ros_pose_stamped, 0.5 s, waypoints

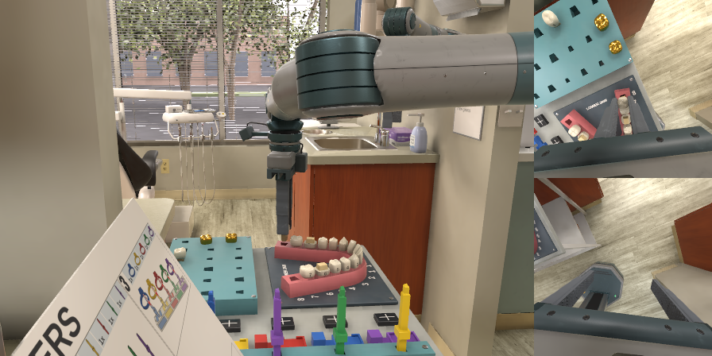R 477 -213 228, 0 0 -100, 0 -100 0, 128. L 607 225 44, 0 0 -100, 23 -97 0, 22. Base. Camera 246 1055 374, 42 -87 -24, -90 -44 0
right_pose: {position: {x: 0.4766, y: -0.2130, z: 0.2278}, orientation: {x: 1.000, y: 0.000, z: -0.001, w: 0.000}}
right_gripper: {position: 0.1280}
left_pose: {position: {x: 0.6070, y: 0.2255, z: 0.0443}, orientation: {x: 0.994, y: 0.114, z: 0.000, w: 0.002}}
left_gripper: {position: 0.0221}
base: {forward: 0.0000, left: 0.0000, turn_left: 0.000}

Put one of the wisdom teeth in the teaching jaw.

right_pose: {position: {x: 0.4765, y: -0.2132, z: 0.2278}, orientation: {x: 1.000, y: 0.000, z: 0.000, w: 0.000}}
left_pose: {position: {x: 0.6067, y: 0.2255, z: 0.0371}, orientation: {x: 0.993, y: 0.114, z: 0.001, w: 0.002}}
left_gripper: {position: 0.0165}
base: {forward: 0.0000, left: 0.0000, turn_left: -0.001}
